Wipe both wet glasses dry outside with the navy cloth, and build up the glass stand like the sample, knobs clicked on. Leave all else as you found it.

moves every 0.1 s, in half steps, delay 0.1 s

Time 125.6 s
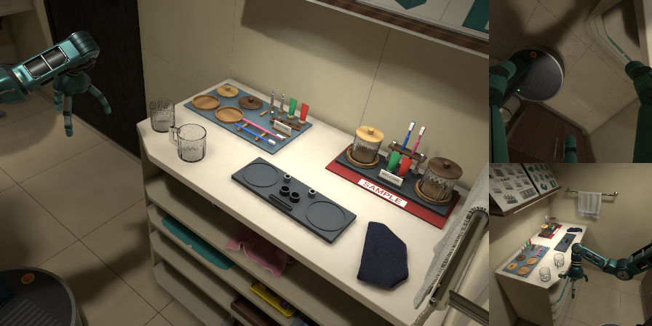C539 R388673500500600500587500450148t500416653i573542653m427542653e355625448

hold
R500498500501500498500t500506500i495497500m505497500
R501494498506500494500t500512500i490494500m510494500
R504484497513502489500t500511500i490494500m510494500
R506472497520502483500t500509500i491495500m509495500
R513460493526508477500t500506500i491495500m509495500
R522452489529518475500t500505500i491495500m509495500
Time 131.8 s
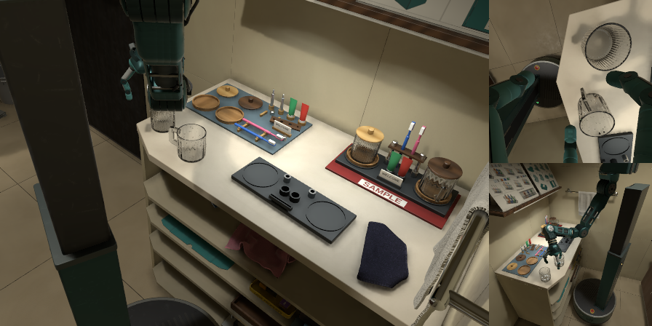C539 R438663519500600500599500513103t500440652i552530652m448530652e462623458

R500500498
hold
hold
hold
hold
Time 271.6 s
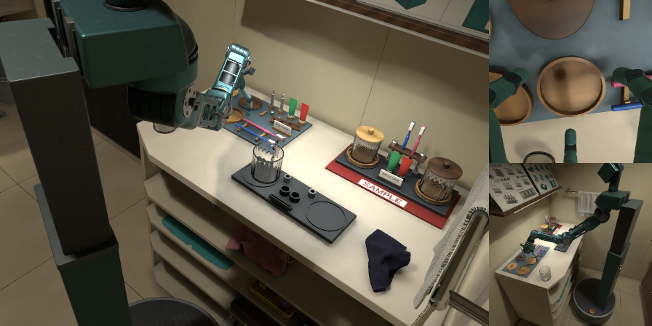C539 R500694559500600500518500402120t500432652i559534653m441534652e486650479

R502522501
R500518500
R500510500
R500506500
hold
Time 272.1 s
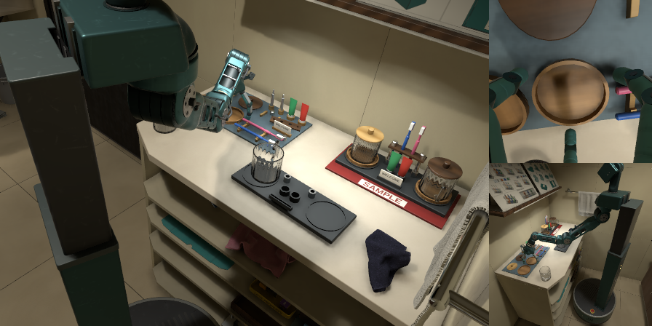C539 R500698559500600500518500402120t500432652i559534653m441534652e486650479

hold
hold
Rt500509500i496498500m504497500
hold
Rt500507500m504497500
Rt500501500i496498500m504497500
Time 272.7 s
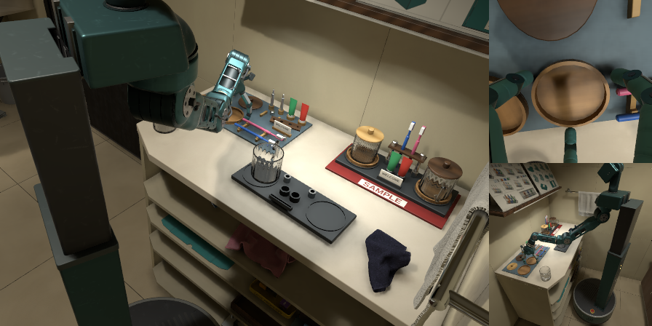C539 R500699559500600500518500402109t500440652i556532653m445532652e486650479

Rt500499500i496498500m504497500
Ri496498500m505497500
Rt500501500i496498500m505497500
Rt500503500i496498500m505497500
Rt500504500i496498500m505497500
Rt500499500i499500500m501499500
Rt500505500i492496500m508495500
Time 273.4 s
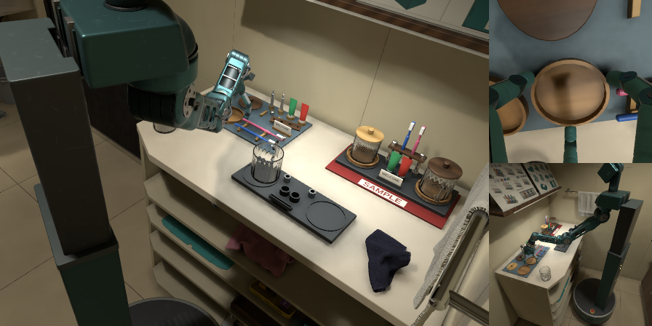C539 R500699559500600500518500402098t500441652i550529652m452528652e486650479

Rt500510500i485491499m515492499
Rt500515500i481489499m519489498
hold
R500496500
R500490500i482490498
R500472500
R500448500
R524440491502502501500
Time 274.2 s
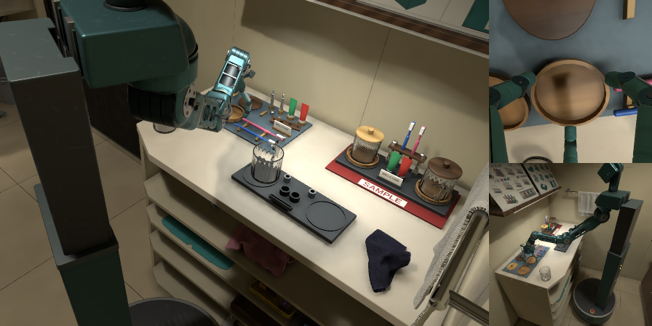C539 R500693559500600500518500402098t500442653i550529653m452528652e486649480

R567454477504508500500
R603474461504514500500
R615486448502518501500
R613492440502518501500
R608494432501518498500
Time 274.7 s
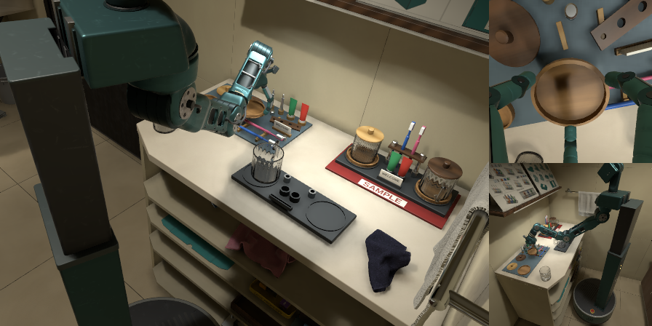C539 R524686549500600503506503400098t500442653i550529652m452528652e497651474

R603496426501516498500
R598496422500516500500
R593498416500518500500
R590500409500518500500
R584502403501518498500
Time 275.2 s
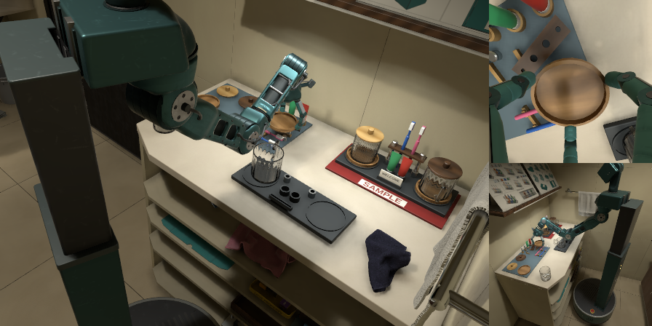C539 R549685528501600504491504401098t500442653i550529653m452528652e508656462

R579502400501516498500
R571502398500516500500
R567502393498518499500
R560504389498518499500
R550504385498518499500
